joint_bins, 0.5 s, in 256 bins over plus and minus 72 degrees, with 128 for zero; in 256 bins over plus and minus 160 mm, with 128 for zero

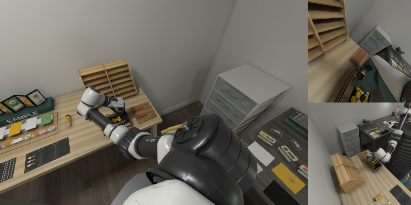R joints 34 2 60 -34 -106 104, 500 -353 79, 0 0 -100, -36 -93 0, 12, tips 16 29 124, 15 67 126, 7 45 62, -10 43 56, -22 42 51. Torso joints 459. Base. Head -55 48. Camera 38 -68 710, 39 -55 -74, -82 -58 0

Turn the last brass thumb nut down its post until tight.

100 136 173 149 166 44 45 128 126 128 128 129 128 128 127 133 128 128 132 128 126 131 128 128 128 128 128 128
